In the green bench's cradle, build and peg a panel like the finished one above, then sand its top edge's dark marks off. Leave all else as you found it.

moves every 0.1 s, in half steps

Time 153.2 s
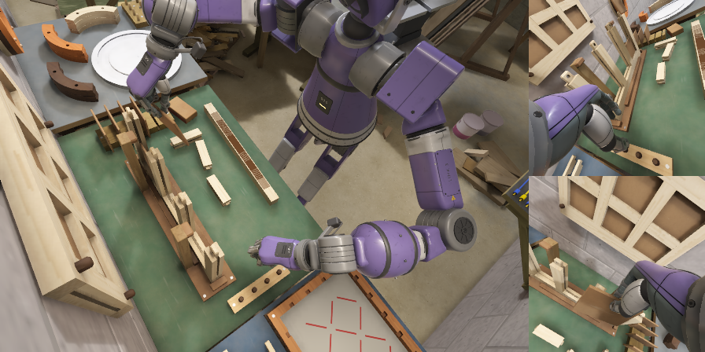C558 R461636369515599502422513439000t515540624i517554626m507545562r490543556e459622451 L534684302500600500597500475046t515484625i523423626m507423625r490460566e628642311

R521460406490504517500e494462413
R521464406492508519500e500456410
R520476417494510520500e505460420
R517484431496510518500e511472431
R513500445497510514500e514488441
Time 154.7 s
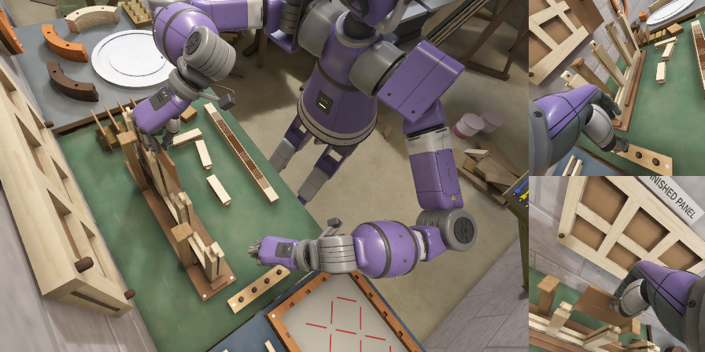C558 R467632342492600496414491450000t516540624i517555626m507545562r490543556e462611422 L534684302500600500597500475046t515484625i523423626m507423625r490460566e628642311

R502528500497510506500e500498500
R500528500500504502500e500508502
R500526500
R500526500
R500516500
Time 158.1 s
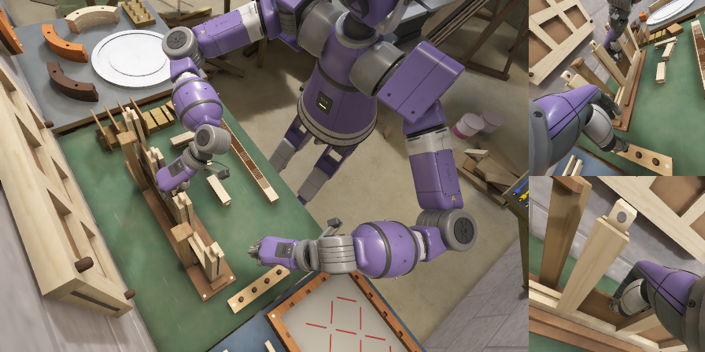C558 R467692342491599495413489452000t517539624i516555626m507545562r490543556e466638428 L534684302500600500597500475046t515484625i523423626m507423625r490460566e628642311

R500514500
hold
Rt501511496
hold
R502508502e498496498
R500500502496500498500
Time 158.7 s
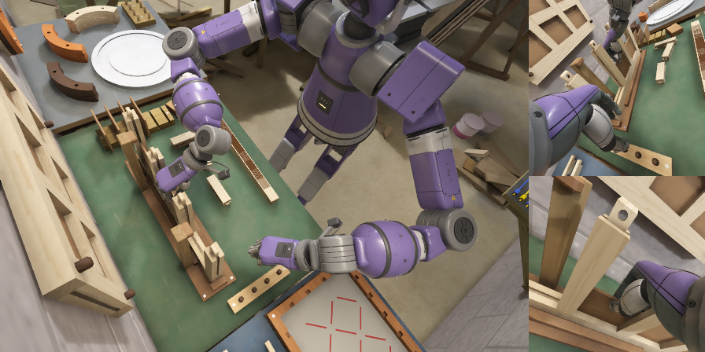C558 R467692342490599494413489452000t517540624i516555626m507545562r490543556e466638428 L534684302500600500597500475046t515484625i523423626m507423625r490460566e628642311

R498492502492500495500
R498496502494500495500
R500504500
R502510500
R500512500
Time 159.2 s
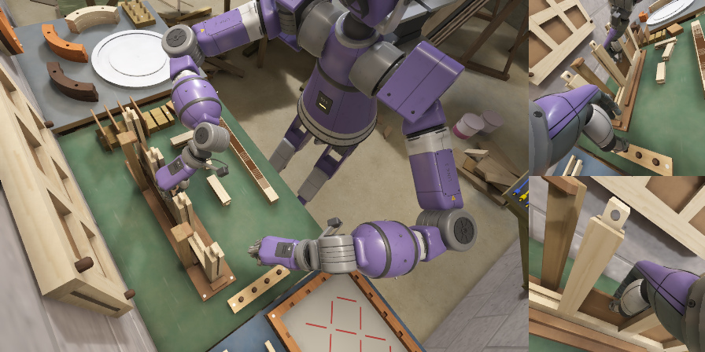C558 R467692342493599490413489453000t517539624i516555626m507545562r490543556e466638430 L534684302500600500597500475046t515484625i523423626m507423625r490460566e628642311

R500512500
Rt500510496i502487495
hold
hold
R500506502500500498500
R500500502498500496500
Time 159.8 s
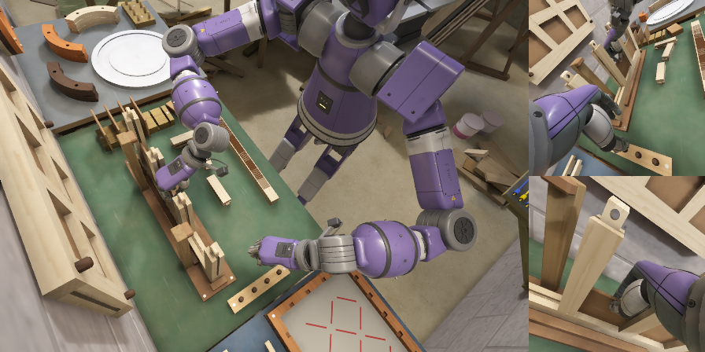C558 R467692342494599490412489453000t516539624i516555626m507545562r490543556e466638430 L534684302500600500597500475046t515484625i523423626m507423625r490460566e628642311

R500494502496500496500
R500492502496500496500
R500498500
R500506500
R500512500
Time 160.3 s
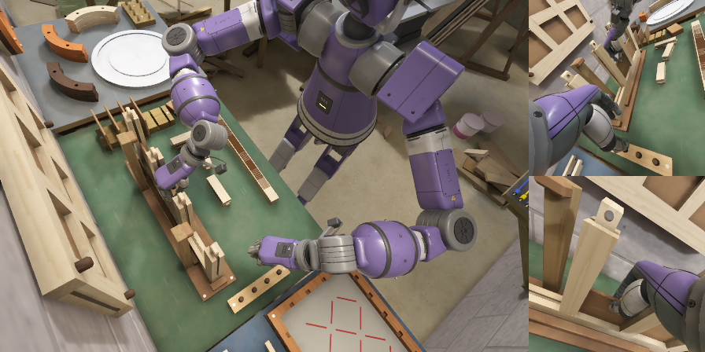C558 R467692342496599488412490453000t516539624i516555626m507545562r490543556e465639432 L534684302500600500597500475046t515484625i523423626m507423625r490460566e628642311

R500512500
hold
R502510502500500500500
hold
hold
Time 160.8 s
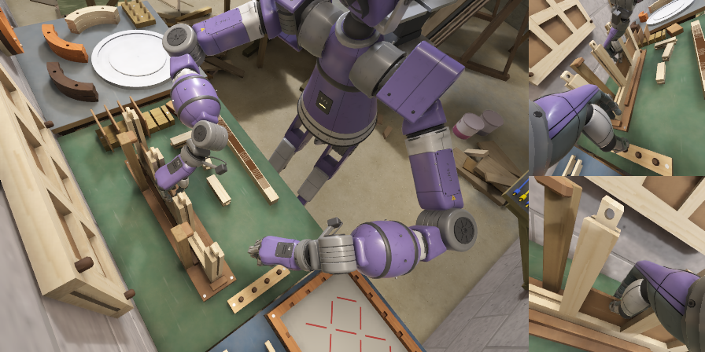C558 R467693342495599487412490453000t516539624i516555626m507545562r490543556e466639432 L534684302500600500597500475046t515484625i523423626m507423625r490460566e628642311

R500504502500500498500
R500500502496500496500
R498494502496500496500t499510497
R498492500496500496500
R500498500
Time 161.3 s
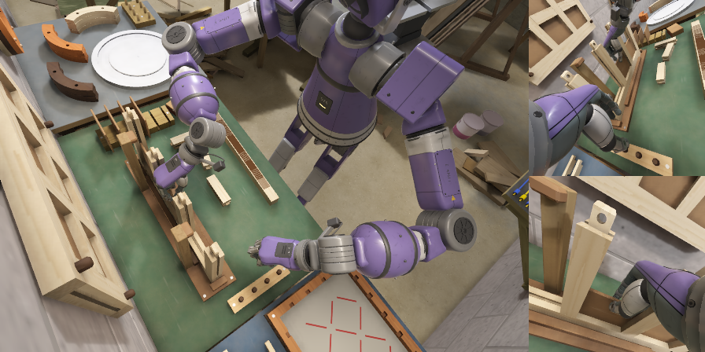C558 R467692342499599484412491453000t516538624i516555626m507545562r490543556e465639434 L534684302500600500597500475046t515484625i523423626m507423625r490460566e628642311

R502506500498500500500
R500512500
R500514500
hold
hold
R500510502
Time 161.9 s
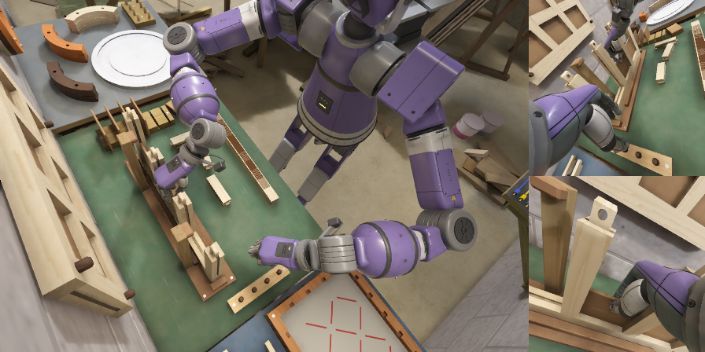C558 R467693342498599483412490453000t516539624i516554626m507545562r490543556e466640434 L534684302500600500597500475046t515484625i523423626m507423625r490460566e628642311

hold
Rt500508498i502491497
Rt500503499i501497499
Rt500499500i500501500
Rt500499500i499501500
Rt500498500i499502500
Rt500498500i499502500
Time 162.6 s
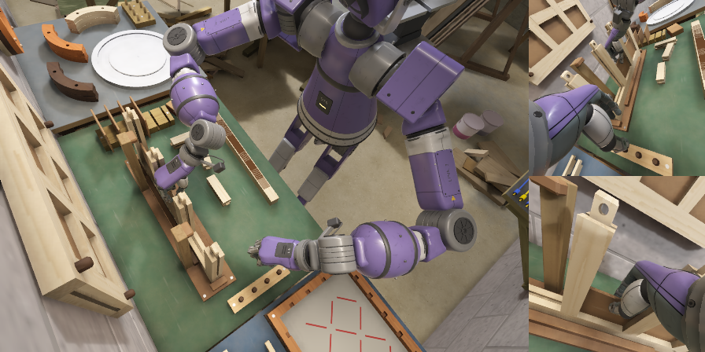C558 R467694343498599484412491453000t516537624i516556626m507545562r490543556e466640434 L534684302500600500597500475046t515484625i523423626m507423625r490460566e628642311

Rt500494500i499507500m500500502r500499502
Rt500493500i499508500r500499505
Rt500495500m500500505r500497507
Ri500503500m500499508r500498507
Rr500499505
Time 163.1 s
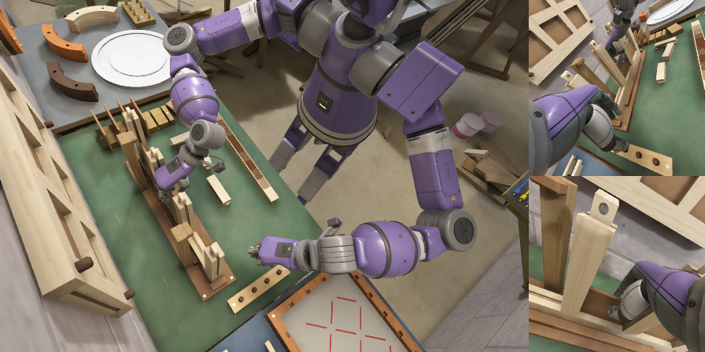C558 R467694343498599484412491453010t515530624i515565626m507544567r490540563e466640434 L534684302500600500597500475046t515484625i523423626m507423625r490460566e628642311

Rm500500504r500500503
R500496500m500500502e498492498
R500472500m500500502r500500501e492482497
R504448502e490474499
R523438516m499500502
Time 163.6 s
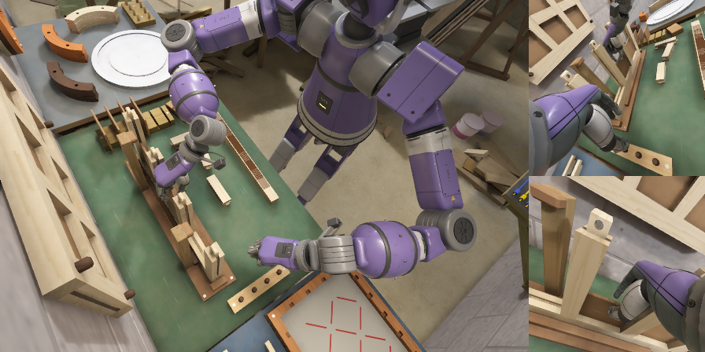C558 R467688343498599484412491453010t515530624i515565626m507544573r490540566e464637434 L534684302500600500597500475046t515484625i523423626m507423625r490460566e628642311

R543442534502500500500i500499499
R549468559510500499500
R541488578516498498500i500499500
R515514592520498498500e491488551
R485534595522498498500e492484568
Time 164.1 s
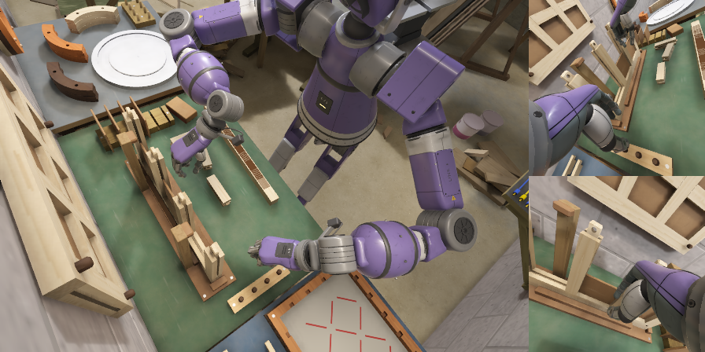C558 R476681359499600493412496452009t515530624i516564626m506544574r490540566e462633442 L534684302500600500597500475046t515484625i523423626m507423625r490460566e628642311

R463540595518500500500e498484582
R451534592512500501500e503482593
R445528589506500503500e509476601
R439524591502500504500e516470606
R435516588497500506500e522462605
